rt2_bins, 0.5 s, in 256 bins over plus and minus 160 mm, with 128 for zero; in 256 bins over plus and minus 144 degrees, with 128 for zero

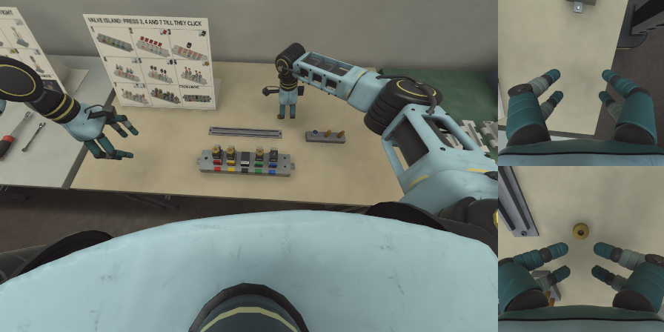R 569 -204 31, -3 -15 -99, 98 -17 0, 29, tips 19 -23 109, 19 23 109, -19 22 109, -19 -23 109. L 388 322 165, 0 -22 -98, -100 2 0, 58, tips 19 37 131, 19 -37 131, -19 -36 131, -19 37 131. Base. Camera 112 -4 574, 39 -4 -92, -9 -100 0

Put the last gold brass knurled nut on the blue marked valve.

0 128 128 106 128 128 128 189 128 128 128 128 128 128 128 128 128 128 128 128 128 128 128 128 128 128 122 128 128 128 128 128 128 128 128 128 128 128 128 128 128 128
